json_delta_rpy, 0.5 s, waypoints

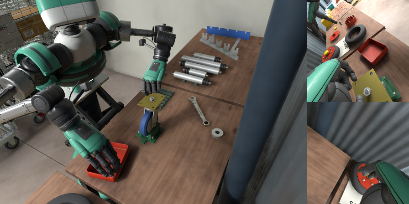R 503 -376 251, -1 0 -100, 100 0 -1, 96, tips 15 -12 123, 21 106 124, 4 106 125, -13 107 122, -28 104 102. L 449 -8 216, 0 0 -100, 0 100 0, 18, tips 17 -24 106, 17 -70 107, 6 -43 74, -10 -40 66, -21 -39 60. Base. Camera 852 -610 772, -42 64 -64, 86 51 -6

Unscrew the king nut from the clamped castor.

{"right": {"position": {"x": 0.0, "y": 0.1, "z": 0.1}, "thumb": {"thumb_x": 0.0, "thumb_y": 0.1, "thumb_z": 0.0}}, "left": {"position": {"x": -3.0, "y": 1.4, "z": -51.4}, "rotation": {"roll": 0.2, "pitch": 0.6, "yaw": 0.0}, "thumb": {"thumb_x": 0.0, "thumb_y": 0.1, "thumb_z": 0.0}, "index": {"index_x": -0.8, "index_y": 0.1, "index_z": 0.4}, "middle": {"middle_x": 0.7, "middle_y": 0.0, "middle_z": 0.1}, "ring": {"ring_x": -0.8, "ring_y": 0.0, "ring_z": -0.1}, "little": {"little_x": 0.4, "little_y": -0.7, "little_z": -0.2}}, "base": {"forward": -0.1, "left": 0.0, "turn_left": 0.0}}
